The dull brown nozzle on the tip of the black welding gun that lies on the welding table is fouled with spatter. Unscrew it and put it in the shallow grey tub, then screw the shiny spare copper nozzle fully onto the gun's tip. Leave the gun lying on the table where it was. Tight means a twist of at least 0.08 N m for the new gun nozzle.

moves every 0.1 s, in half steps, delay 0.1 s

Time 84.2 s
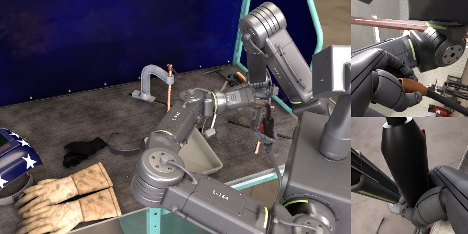C539 R594703477572562468432551447000t513533602i520545604m506547604r492537546l482535543e565602471 L568653457570544556431560540013t514473604i520447605m506448604r492465548l482465543e502642372

L503498497586554568500
L503498497586554568500
L503496497586554568500e537440524
L503496497586554568500
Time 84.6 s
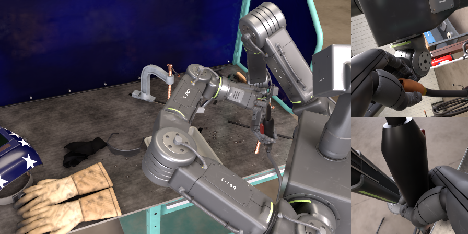C539 R594703477572562468432551447000t513533602i520545604m506547604r492537546l482535543e565602472 L568653457570544556436504577012t513473605i520447605m505448605r491465547l482465543e507634380

L503496497584554569500
L505496496586554568500e532430490
L502498495587554570500
L502498495587554570500e526432467
